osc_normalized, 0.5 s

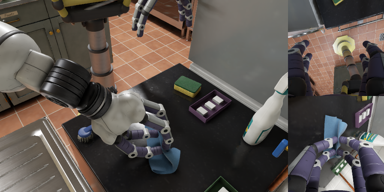R 862 -12 893, 15 62 -77, 8 77 64, 1, tips 29 -4 233, 29 23 233, -29 13 235, -29 -13 235. L 413 220 1027, 0 0 -100, 0 -100 0, 202, tips 29 117 235, 29 -117 234, -29 -117 234, -29 117 234. Camera 1205 -209 1467, -66 28 -70, 39 92 0

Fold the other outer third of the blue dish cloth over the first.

[-0.013, -0.032, -0.013, 0.052, -0.020, 0.000, 1.00, 0.000, 0.000, 0.000, 0.000, 0.000, 0.000, 0.000, 0.000, 0.000, 0.000, 0.000, 0.000, 0.000, 0.001, 0.000, 0.000, 0.000, 0.000, -1.00, 0.000, 0.000, 0.000, 0.000, 0.000, 0.000, 0.000, 0.000, 0.000, 0.000, 0.000, 0.000]
